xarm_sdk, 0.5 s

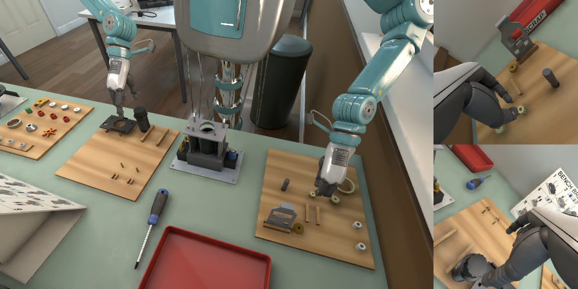R 440 -139 144, 0 0 -100, 95 31 0, 57, tips 15 -2 124, 15 96 125, 6 44 74. L 385 471 60, 0 0 -100, -97 -22 0, 3, tips 16 -33 123, 17 -59 123, 6 -43 73. Base. Camera 785 376 567, -59 -33 -74, -49 87 1
right.set_servo_cartesian([440.3, -139.5, 143.6, -180.0, 0.2, 108.3])
right.set_gripper_position(508)
right.move_thumb(15.4, -2.4, 124.2)
right.move_index(15.0, 96.2, 125.3)
right.move_middle(6.1, 43.6, 74.2)
left.set_servo_cartesian([385.0, 470.7, 60.0, -179.9, 0.0, -77.0])
left.set_gripper_position(23)
left.move_thumb(15.9, -33.3, 122.6)
left.move_index(16.6, -58.6, 123.1)
left.move_middle(6.4, -43.3, 72.9)
base.move(0.0, 0.0, 0.0)

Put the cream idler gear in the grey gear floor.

right.set_servo_cartesian([440.2, -139.4, 143.6, -180.0, 0.2, 108.3])
right.move_thumb(15.9, -2.7, 124.8)
right.move_index(15.0, 96.6, 125.1)
right.move_middle(6.2, 43.7, 73.8)
left.set_servo_cartesian([385.2, 468.3, 27.4, -180.0, 0.1, -76.5])
left.set_gripper_position(131)
left.move_thumb(15.3, -25.2, 124.3)
left.move_index(15.1, -68.0, 125.3)
left.move_middle(6.9, -43.3, 74.1)
